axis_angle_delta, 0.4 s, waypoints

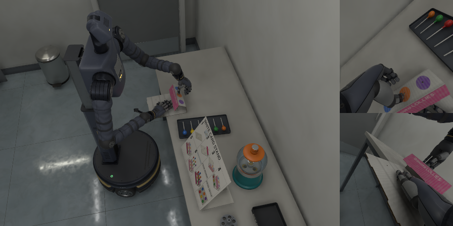R 318 53 711, 21 29 -93, 54 76 36, 31, tips 55 104 74, 27 145 96, 4 155 100, -18 145 95, -40 122 86. L 470 131 847, -30 -7 -95, -92 -23 31, 32, tips 15 -23 125, 21 -69 125, 4 -70 125, -13 -70 122, -28 -72 110. Base. Camera 539 -1342 2453, -7 63 -78, 100 4 -6

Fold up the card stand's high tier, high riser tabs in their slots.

right position: -0.3 -0.5 -1.6; rotation: -0.78 0.62 0.02 5.0; gripper: 1.5; index: 0.0 -0.7 0.7; middle: 0.1 -2.2 2.0; ring: 0.0 -0.2 0.3; little: 0.0 0.0 0.0
left position: -0.3 -0.1 -0.9; rotation: 0.22 -0.98 -0.02 1.8; gripper: 3.1; thumb: 0.1 0.0 0.0; index: 0.0 0.0 0.0; middle: -0.1 -0.1 0.0; ring: 0.0 0.1 -0.1; little: 0.0 0.0 0.0
base: 0.0 0.0 0.0
